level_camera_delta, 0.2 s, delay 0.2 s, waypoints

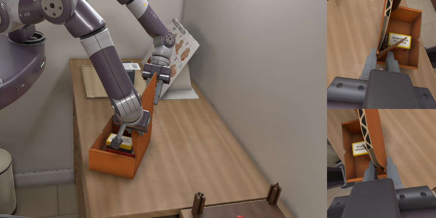R -18 611 938, 13 76 63, 98 1 -21, 23. L 22 609 1129, -13 76 -63, -98 1 21, 23. Base. Camera 788, 5 49 87, 99 -11 0

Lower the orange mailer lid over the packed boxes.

R494502502498500489481 L495502500497499490479 B500500500
